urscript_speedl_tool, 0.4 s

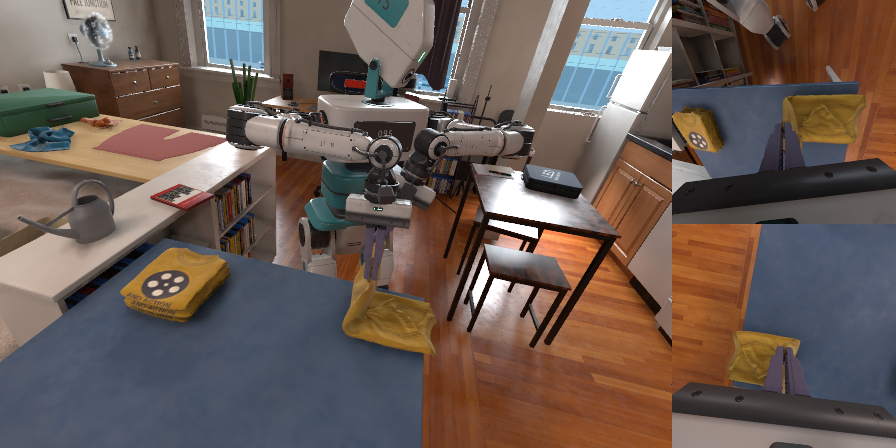R 116 450 563, 1 98 -20, -98 5 20, 5. L 151 451 708, -34 93 -14, 93 31 -19, 4. Base. Camera 1442, 4 51 86, 100 -9 0

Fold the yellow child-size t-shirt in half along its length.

speedl(in_tool([0.017, 0.101, 0.000, -0.04, 0.01, 0.17]), a=5) # right
rq_move(248) # right
speedl(in_tool([-0.012, -0.068, 0.026, 0.03, 0.06, 0.17]), a=5) # left
rq_move(247) # left
set_base([0.000, 0.000, 0.175])
